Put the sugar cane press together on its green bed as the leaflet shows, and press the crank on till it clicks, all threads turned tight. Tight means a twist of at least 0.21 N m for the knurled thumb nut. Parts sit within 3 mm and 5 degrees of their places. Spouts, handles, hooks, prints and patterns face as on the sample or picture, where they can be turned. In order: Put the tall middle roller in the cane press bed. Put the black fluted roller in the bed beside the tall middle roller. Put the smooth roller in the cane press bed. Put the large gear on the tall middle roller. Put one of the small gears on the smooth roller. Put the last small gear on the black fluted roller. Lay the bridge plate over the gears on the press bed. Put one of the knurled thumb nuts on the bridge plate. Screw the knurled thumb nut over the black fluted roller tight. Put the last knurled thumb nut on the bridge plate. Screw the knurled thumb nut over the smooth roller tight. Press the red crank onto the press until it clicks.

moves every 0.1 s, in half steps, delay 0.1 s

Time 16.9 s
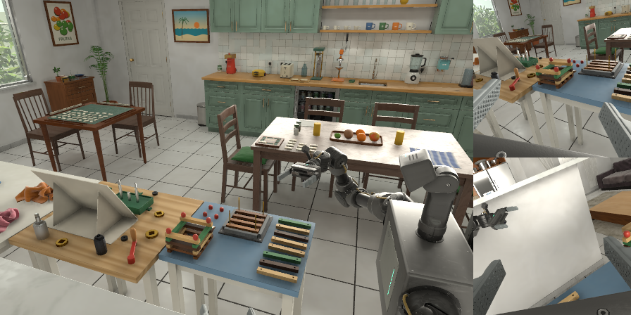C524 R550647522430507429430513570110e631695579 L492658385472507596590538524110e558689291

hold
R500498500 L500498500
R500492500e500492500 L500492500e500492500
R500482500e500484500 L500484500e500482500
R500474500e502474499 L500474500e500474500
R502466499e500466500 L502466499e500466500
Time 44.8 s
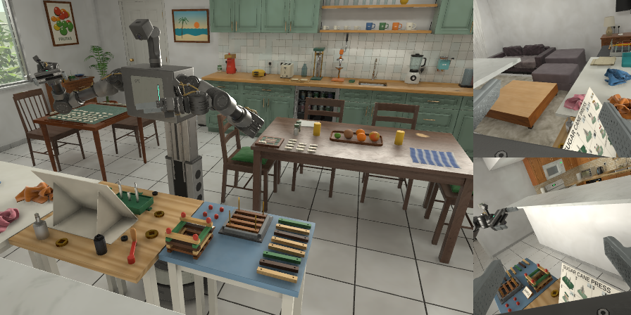C524 R287567615561507421421513440110e241615699 L414579539401507486489538592110e518610592

R500498504 L499498503 B522502543
B519501539
B516501532
R499500503 B513501527
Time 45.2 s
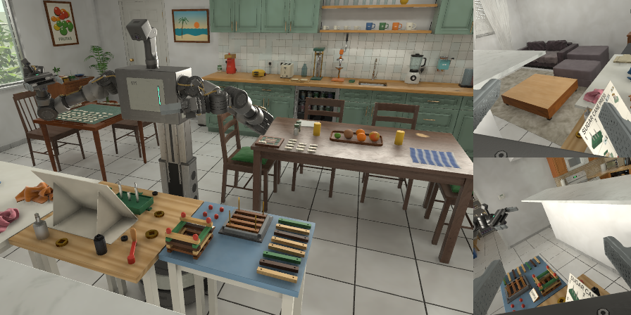C524 R296567593571507430430513430110e238615672 L432579534404507473477537590110e527610600

B512501524
B509501518
R499500503 L498500501 B505501512
hold
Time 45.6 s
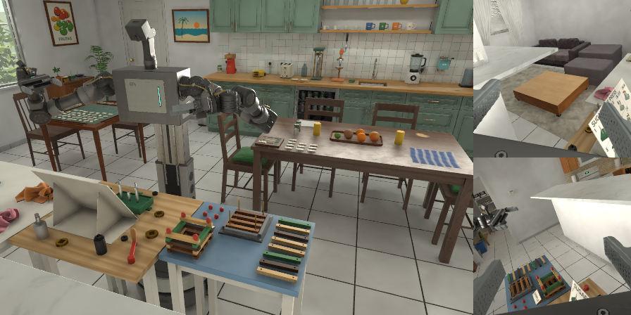C524 R300567582575507434434513426110e238615659 L440579532406507466471537588110e530610603

hold
hold
hold
hold
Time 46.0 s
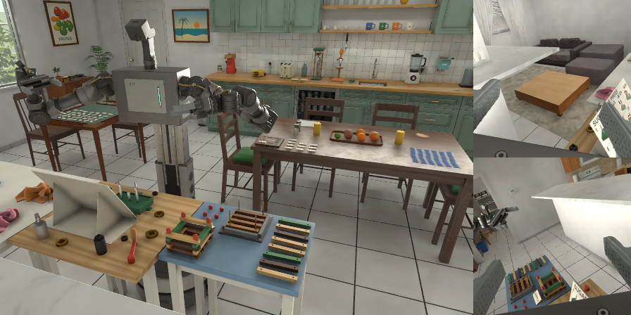C524 R300567583575507435434513426110e238615659 L440579533406507466471538588110e530610603

hold
hold
hold
hold
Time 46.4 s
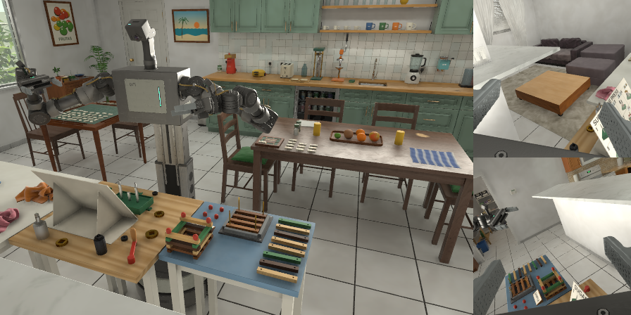C524 R301567582576507435435513425110e238615659 L441579533406507466471537588110e531610604

B500500500
R501502497
R505504491502498499500
R507508486503496501500
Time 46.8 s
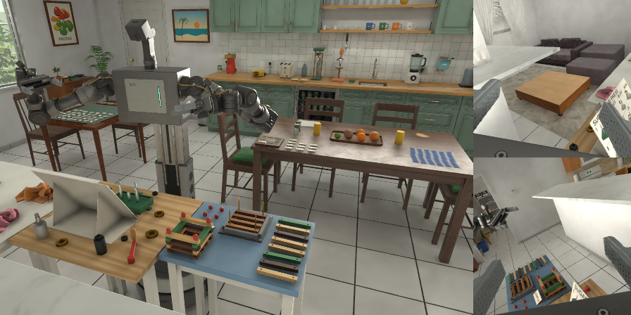C524 R301568582576507435435513425110e238615658 L441579533406507466471538588110e531610604

R510512481503494501500
R514516475505492502500e503494480
R520522469505490502500e503490475
R524526463508488503500e503486471
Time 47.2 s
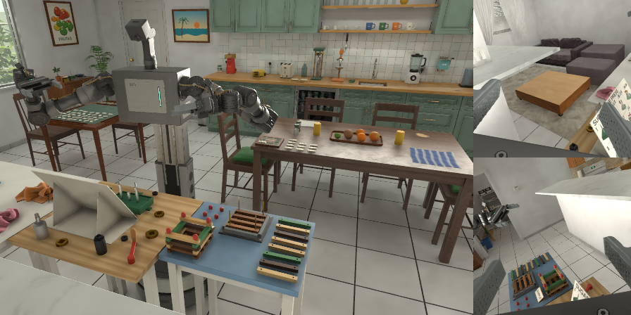C524 R303570578579509439438515423110e239614654 L440579533406507466471538588110e531610604

R528534457508488503500e508488465
R531538453509486505500e508484460
R536546449509486507500e510482455
R537552447510484509500e511478453
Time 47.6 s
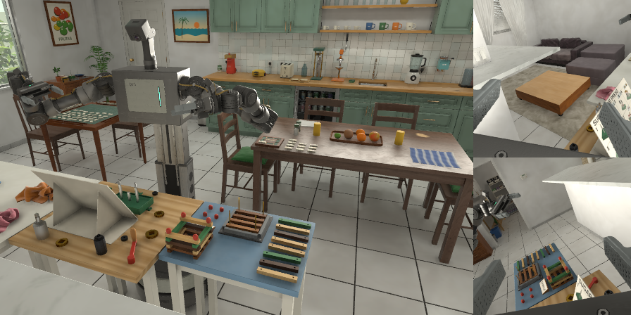C524 R309577569584515447445517418110e241611646 L441579533406507466471538588110e531610604

R541560445511484511500e513474452
R541568445512486515500e513470452
R540576448513486516500e515468451
R535582452512486519500e515464451
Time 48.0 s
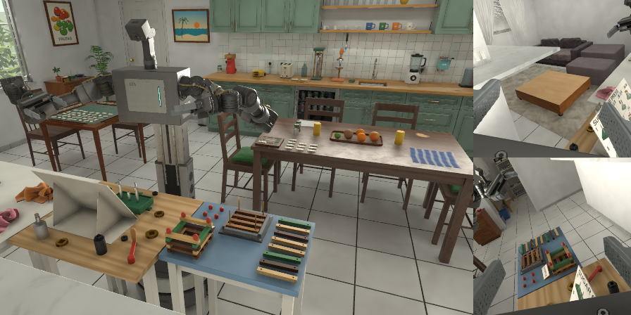C524 R317589558587525458453520414110e243606636 L440579533406507466471538588110e531610604

R527586453511488522500e516460453
R519592456511490523500e517458455
R508596460511490528500e519454456
R497596465510492531500e518450458
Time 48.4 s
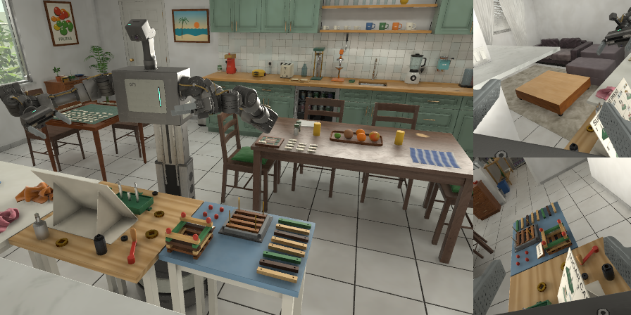C524 R322607549586541468458520412110e247598627 L441579533406507466471538588110e531610604

R482594466508494531500e518450463
R471588471508494531500e520452464
R458582476506496532500e516450470
R444576479507498534500e518448476
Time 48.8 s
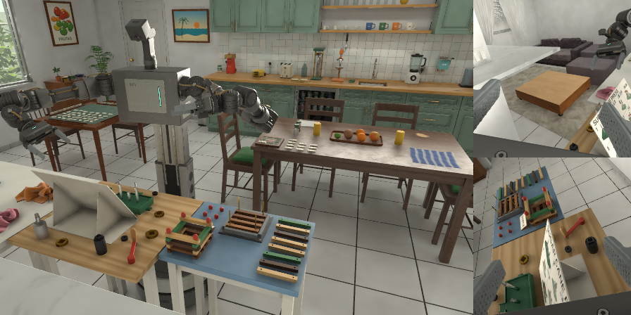C524 R318625542577559475458517411110e251588620 L441579533406507466471538588110e531610604

R432568481504498533500e515450479
R427556484504498533500e517454478
R424544487502500532500e514456486
R423534490501500530500e515460488
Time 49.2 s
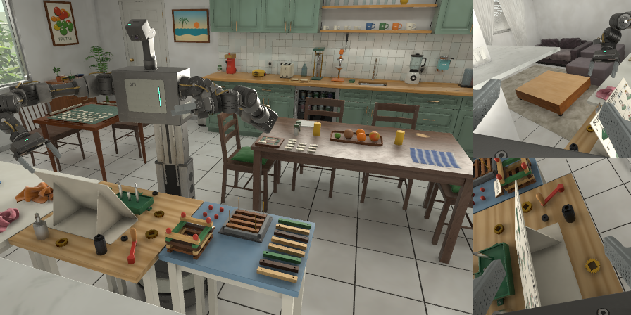C524 R305638539563575479457510410110e254579616 L440579533406507466471538588110e530610603

R425524491502500527500e510460487
R431520495501500523500e512468491
R438510496499502520500e507476497
R449506496500502517500e504476499
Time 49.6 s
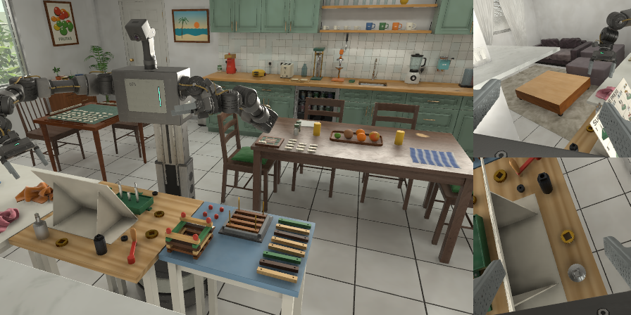C524 R291642537549585479456503410110e255573615 L441579533406507466471538588110e531610604

R463504498501500513500
R476500499501500508500
R487500501
hold
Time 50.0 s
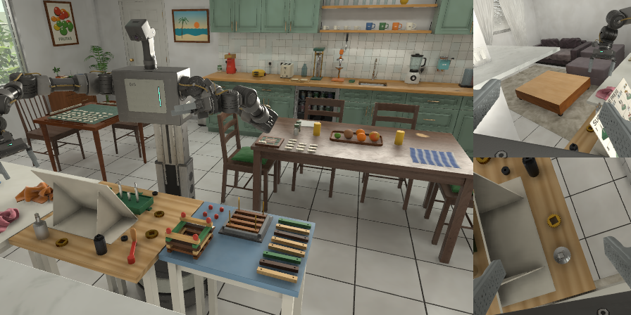C524 R284643537542588479455500411110e256570614 L441579533406507466471538588110e531610604

hold
R500504500500500500463
R504528499501500504500
R507558497504500509500
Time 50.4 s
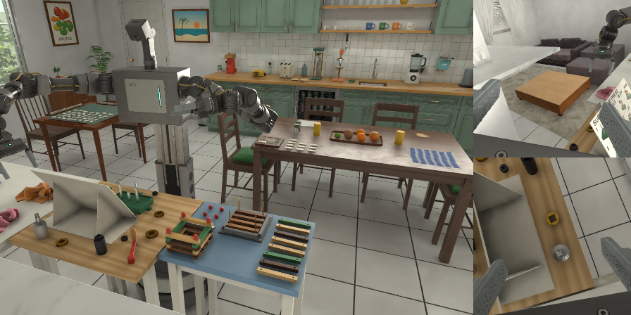C524 R284645537541589479455500411090e257571614 L440579533406507466471538588110e531610604

R513590495506500515500
R516608492507500519500
R516618492509500518500
R516616492509500518500
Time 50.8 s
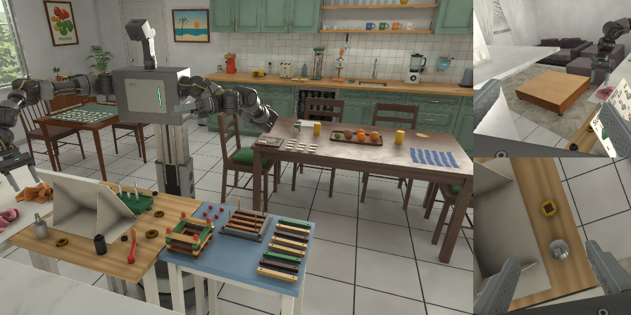C524 R287664535532594484455500411073e263580607 L441579533406507466471538588110e531610604

R510598494507500517500
R509572496505500513500
R504540499
hold
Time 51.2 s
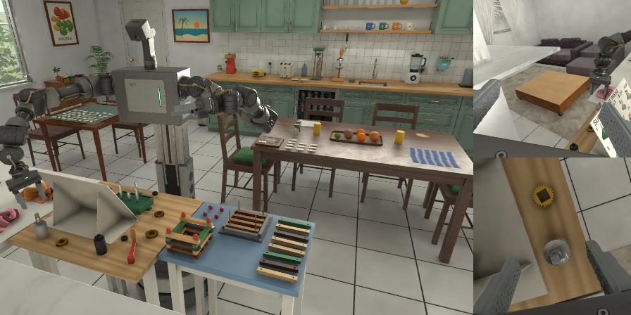C524 R289680534524596488455500411073e271588601 L441579533406507466471537588110e531610604

hold
hold
hold
R498514501495500493500
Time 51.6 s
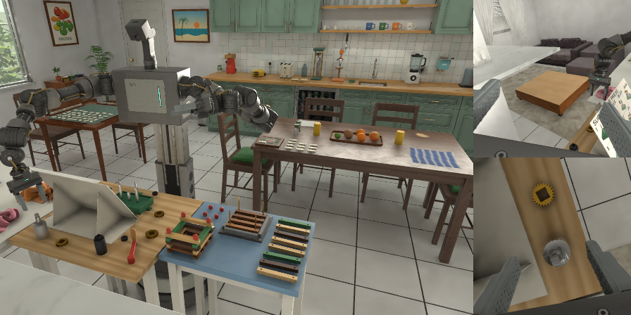C524 R288680534523596488455500411073e271588601 L440579533406507466471538588110e531610604

R497532503492498486500
R494556507489496478500
R491570506488496475500
R491586506489496478500
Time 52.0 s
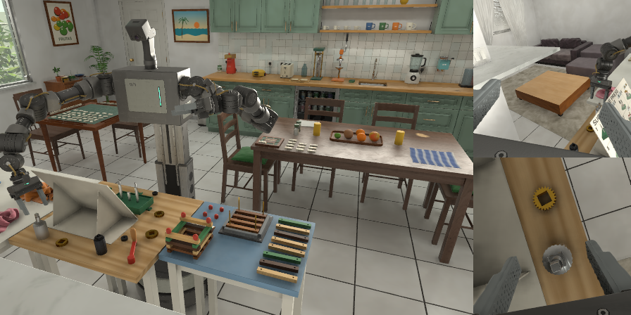C524 R288689535535592483457500410073e268597604 L441579533406507466471538588110e531610604

R495590504494498485500
R499578503497498493500
R500560500
R500538500497500499500
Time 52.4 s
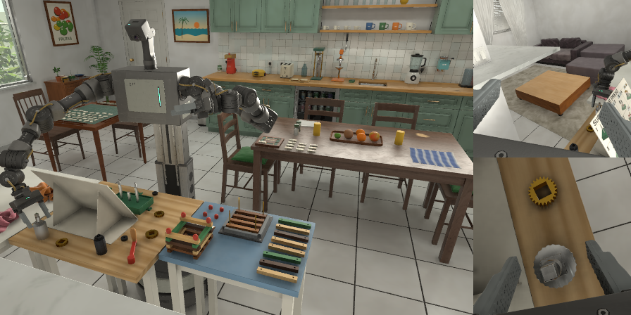C524 R287705536542589481458500409073e274610604 L441579533406507466471537588110e531610604

R498524501
R498512501
R498504501
hold
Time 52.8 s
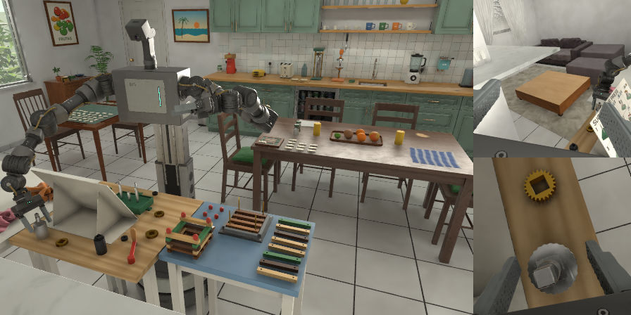C524 R287708536542588480458500409073e276613604 L440579533406507466471538588110e531610604

R500500500500500500460
R500500500500500500460
R500500500500500500460
R500500500500500500460
